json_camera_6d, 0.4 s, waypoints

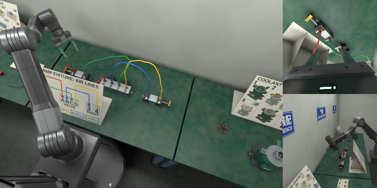R -444 -263 1107, 33 74 59, 75 -58 31, 70. Base. Camera 1088, 3 -43 -90
{"arm": {"position": [-0.444, -0.263, 1.107], "rotation": [-0.568, -0.344, 0.748, 0.755, -0.580, 0.306], "gripper": 0.070}, "base": [0.000, 0.000, 0.000]}

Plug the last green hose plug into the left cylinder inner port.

{"done": true}
